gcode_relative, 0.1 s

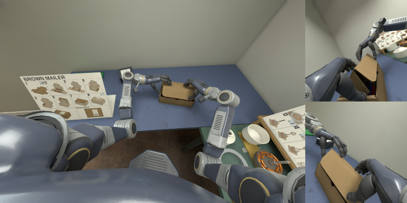R 538 -121 922, 23 35 -91, 82 42 37, 68, tips 14 4 125, 21 88 126, 4 86 126, -12 89 122, -27 84 111. L 550 27 908, 7 -68 -73, -31 68 -67, 81, tips 15 1 124, 21 -95 126, 4 -95 125, -12 -96 121, -28 -96 107. Base. Head 12 57. Camera 101 13 1427, 53 11 -84, 20 -98 0

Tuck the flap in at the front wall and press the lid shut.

T1 G91 G1 X2.3 Y-0.3 Z-1.6 A0.5 B-1.7 C0.8 S67.0
T1 M100 (index) 0.0 -1.3 0.0
T1 M100 (middle) 0.0 -1.9 0.1
T1 M100 (ring) 0.0 -1.3 0.0
